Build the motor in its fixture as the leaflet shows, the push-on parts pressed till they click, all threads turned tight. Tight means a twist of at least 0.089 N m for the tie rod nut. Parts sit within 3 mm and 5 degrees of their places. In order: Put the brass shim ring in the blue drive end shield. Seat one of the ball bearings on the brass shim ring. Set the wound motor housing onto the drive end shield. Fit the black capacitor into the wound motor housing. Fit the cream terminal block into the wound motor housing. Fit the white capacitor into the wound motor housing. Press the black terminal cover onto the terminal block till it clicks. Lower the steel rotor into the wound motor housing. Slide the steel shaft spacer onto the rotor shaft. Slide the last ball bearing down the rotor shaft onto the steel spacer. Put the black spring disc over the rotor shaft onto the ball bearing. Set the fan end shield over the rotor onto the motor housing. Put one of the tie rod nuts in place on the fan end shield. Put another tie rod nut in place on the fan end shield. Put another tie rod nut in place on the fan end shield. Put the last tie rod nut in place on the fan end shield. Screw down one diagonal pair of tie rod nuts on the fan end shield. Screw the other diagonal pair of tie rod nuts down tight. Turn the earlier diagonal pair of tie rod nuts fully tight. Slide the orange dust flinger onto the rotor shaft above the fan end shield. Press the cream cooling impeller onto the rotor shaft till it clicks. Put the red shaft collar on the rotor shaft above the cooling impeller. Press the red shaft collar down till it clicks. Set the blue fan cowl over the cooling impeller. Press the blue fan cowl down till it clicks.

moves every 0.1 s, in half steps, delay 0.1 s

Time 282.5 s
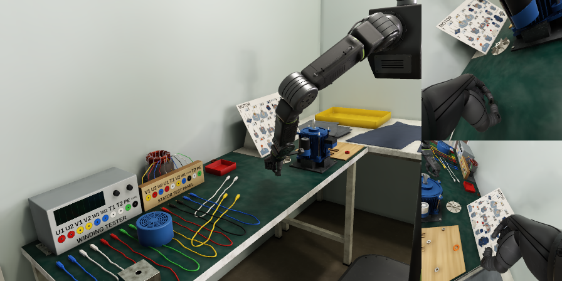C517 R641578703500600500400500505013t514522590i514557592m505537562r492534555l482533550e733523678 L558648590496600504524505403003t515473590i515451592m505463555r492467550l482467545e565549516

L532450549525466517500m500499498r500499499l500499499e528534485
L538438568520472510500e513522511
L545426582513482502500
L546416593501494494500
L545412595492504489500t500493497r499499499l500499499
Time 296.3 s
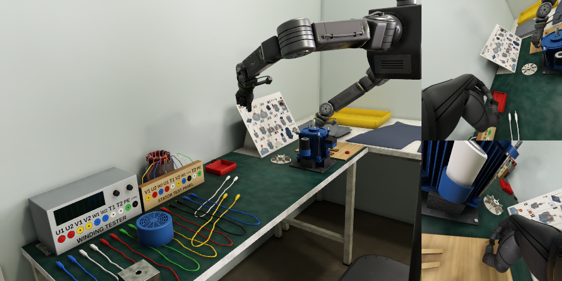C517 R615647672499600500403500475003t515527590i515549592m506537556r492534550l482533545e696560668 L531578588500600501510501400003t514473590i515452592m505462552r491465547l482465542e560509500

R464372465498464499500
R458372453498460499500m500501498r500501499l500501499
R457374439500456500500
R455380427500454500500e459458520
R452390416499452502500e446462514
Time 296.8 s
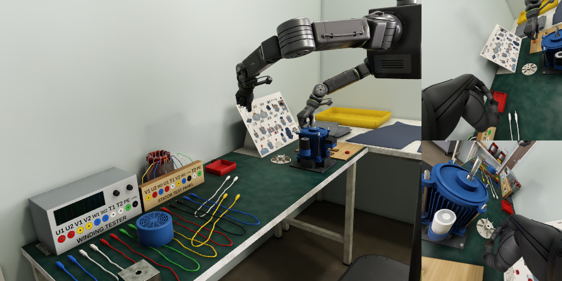C517 R607621664500600500412500452004t515527590i515549592m506538553r492535548l482534544e695549675 L531578588500600501510501400003t514473590i515452592m505462552r491465547l482465542e560508500

R450400407499452502500r499501499l500501499
R449412399500452500500
R449426395500450500500
R456446398498450499500
R466468405498452499500
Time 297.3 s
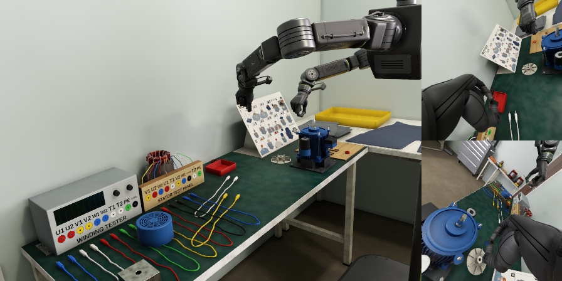C517 R596601645499600501434500425004t515527590i515549592m506538552r491535547l482535543e682542676 L531578588500600501510501401003t514473590i515452592m505462552r491465547l482465542e560509500

R479500425498460499500
R490534453500472500500
R498562477
R502576492499494502500
R504566497e491526478
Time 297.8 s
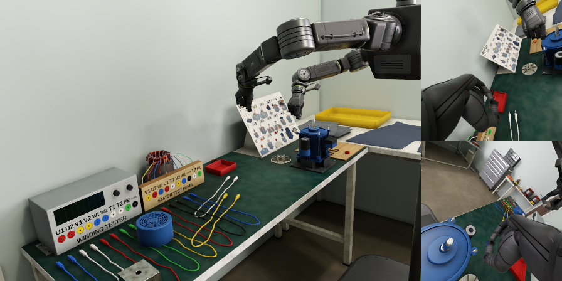C517 R591602631500600500456500410004t515527590i515549592m506538552r491535547l482535543e670545670 L531578588500600501510501401003t514473590i515452592m505462552r491465547l482465542e560509500

R503540499
hold
hold
hold
hold
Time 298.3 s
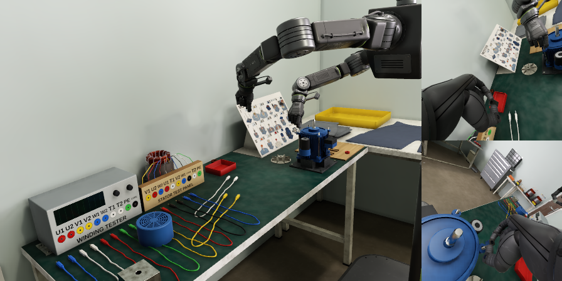C517 R591611630500600499457499410004t515527590i515549592m506538552r491535547l482535543e669548667 L531578588500600501510501401003t514473590i515452592m505462552r491465547l482465542e560508500

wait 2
R501504503
R500510504497500501500
R500514504
R501514503
R504510502
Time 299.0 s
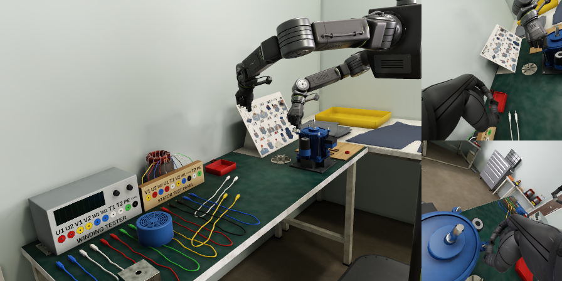C517 R591613631499600498457498410004t515527590i515549592m506538552r491535547l482535543e669549667 L531578588500600501510501400003t514473590i515452592m505462552r491465547l482465542e560508500

R504506500499500502500
hold
hold
R503498499
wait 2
R503504499
R502510501500506500500
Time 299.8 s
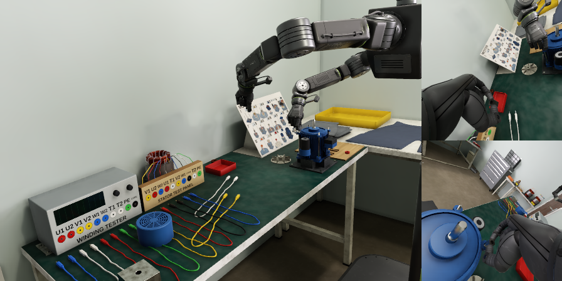C517 R591614631499600498457497410004t515527590i515549592m506538552r491535547l482535543e669550666 L531578588500600501510501401003t514473590i515452592m505462552r491465547l482465542e560508500

R503512504501546498500
R505508504501590498500
R507502504500620500500e571526515
R508500502498630504500e573554491
R506500501498634504500
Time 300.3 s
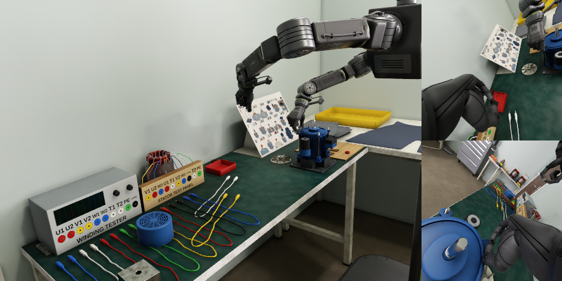C517 R591616632500600500425500434003t515528590i515549592m506538552r491535547l482535543e676552668 L531578588500600501510501401003t514473590i515452592m505462552r491465547l482465542e560508500

R505498503499634506500t501506498i502491495r500501500
R505494504501604507500
R503490504
R502490501501524503500
hold
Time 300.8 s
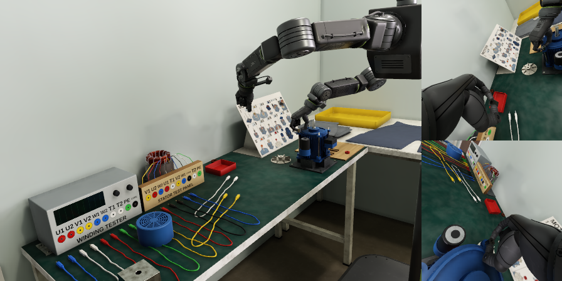C517 R591615632498600500400498505003t515528590i516549592m506538552r491536547l482535543e685566660 L531578588500600501510501400003t514473590i515452592m505462552r491465547l482465542e560509500

hold
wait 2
Rt501506497i501494496
Rt500502499i500498499
Rt500499500i500501500
Rt500499500
